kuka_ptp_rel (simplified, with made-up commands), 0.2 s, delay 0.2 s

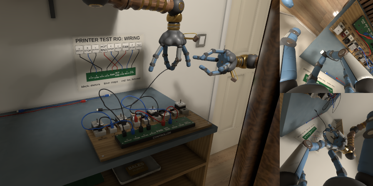R joints 96 47 -94 85 139 -79 -97, 581 -394 215, 33 94 0, 0 0 100, 24, tips 0 -22 179, 146 0 157, 0 22 179, -144 0 159. L joints -2 81 -93 79 81 -86 81, 626 -219 203, 0 1 -100, -100 1 0, 10, tips 0 14 178, 116 0 177, 0 -15 178, -116 0 177. Torso joints 484. Base. Camera -176 386 451, 82 -44 -37, -47 -88 1

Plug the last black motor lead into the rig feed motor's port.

R: PTP_REL {A1 -1.38, A2 -1.59, A3 -1.14, A4 2.19, A5 -1.63, A6 3.89, A7 0.83}
R: GRIP(24.3)
L: PTP_REL {A1 -0.10, A2 0.00, A3 -0.01, A4 -0.06, A5 -0.01, A6 -0.02, A7 0.03}
L: GRIP(0.0)
